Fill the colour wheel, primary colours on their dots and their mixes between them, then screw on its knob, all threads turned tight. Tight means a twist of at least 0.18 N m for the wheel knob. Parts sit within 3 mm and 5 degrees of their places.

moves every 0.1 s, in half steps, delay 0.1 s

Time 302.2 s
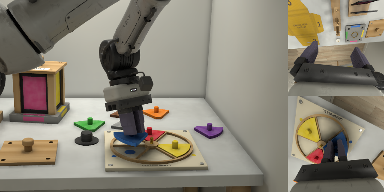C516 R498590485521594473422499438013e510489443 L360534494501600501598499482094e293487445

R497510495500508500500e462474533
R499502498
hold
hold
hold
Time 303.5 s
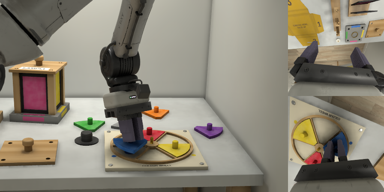C516 R498594484520594472419499441013e502483451 L360534494501600501598499482094e293487445

R500518500e487500523
R500512500e490500517
R500506500
R500502500
hold
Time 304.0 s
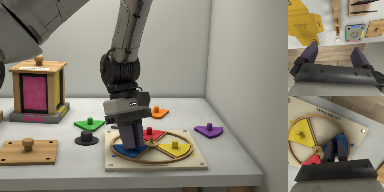C516 R498597484520594472419500441013e499483456 L360534494501600501598499482094e293487445

hold
R500502500500498500524
hold
R500502500500500500500
hold
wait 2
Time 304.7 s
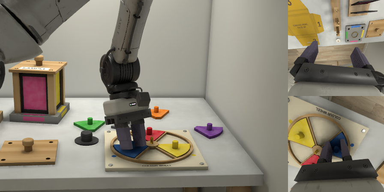C516 R498597484520594472419500441031e499484456 L360534494501600501598499482094e293487445

hold
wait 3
R502474503500492500500
R505452514499482498500
R511454534499462498500
R517476554498444497500
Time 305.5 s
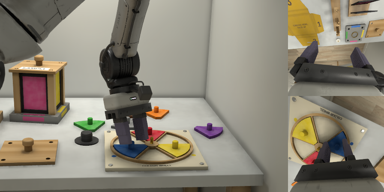C516 R498592485522594473423500436037e498480454 L360534494501600501598499482094e293487445

R519492567498434497500
R519498570497432495500
R519500570497432495500
R519500570499432496500
R516502569499432496500
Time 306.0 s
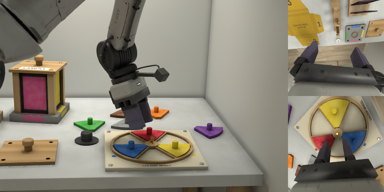C516 R503589501536592487468499405037e498483457 L360534494501600501598499482094e293487445

R514500570501432494500
R514500570502432496500
R514500570502432496500
R513500569502432496500e509516506
R513500569502432496500e509516506
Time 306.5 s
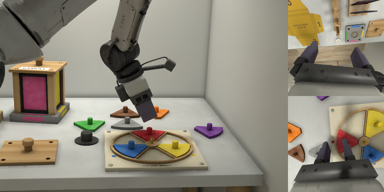C516 R506589519540591511528500404037e500488459 L360534494501600501598499482094e293487445

R510500568504432495500
R509502566505432497500
R511500565505432497500
R511500565503432498500
R509498566503432498500
